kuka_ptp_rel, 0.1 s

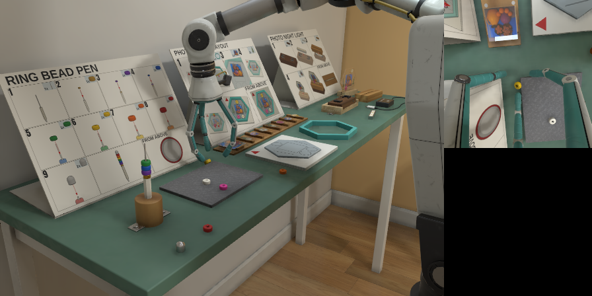R joints 115 16 -128 73 -64 73 72, 617 -55 30, -1 -11 -99, -90 44 -4, 56, tips 0 -34 199, 30 17 200, -30 17 200. Torso joints 294. Camera -145 643 410, 68 -65 -34, -70 -72 0

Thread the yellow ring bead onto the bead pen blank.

PTP_REL {A1 -0.59, A2 1.00, A3 1.13, A4 0.31, A5 -1.33, A6 0.60, A7 0.14}
GRIP(55.6)
